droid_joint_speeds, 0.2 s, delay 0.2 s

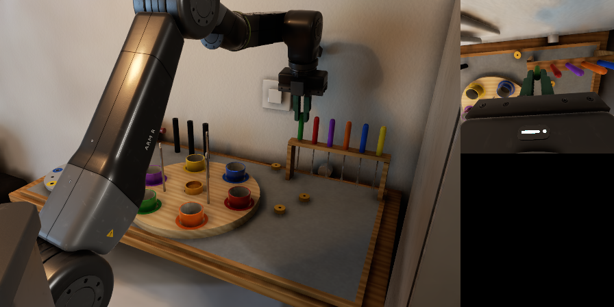R joints 46 48 44 1 78 -5, 494 -535 198, 13 -11 -99, -65 -76 0, 12. Torso joints 462. Base. Camera -337 -146 511, 88 -21 -42, -23 -97 -1

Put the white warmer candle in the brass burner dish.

[0.00, -0.04, -0.52, 0.00, 0.56, 0.01, 0.93, 0.000, 0.000, 0.000, 0.00]
